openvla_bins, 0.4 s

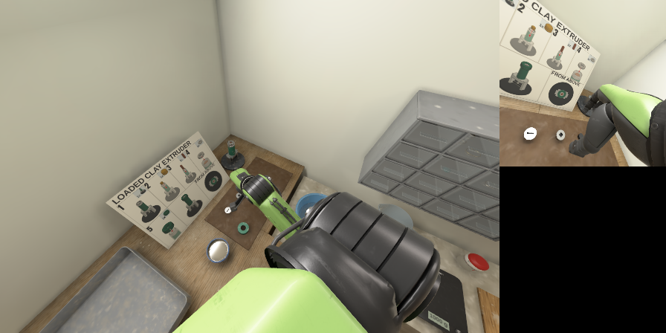R -43 87 676, -1 48 87, -50 -76 42, 41, tips 15 8 125, 15 85 126, 6 44 74, -10 40 66. Base. Head -38 52. Camera 754, 0 -62 -78

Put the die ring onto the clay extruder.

138 191 107 111 119 121 109 128 128 128 128 128 128 128 128 128 128 128 128 128 128 128 128 128
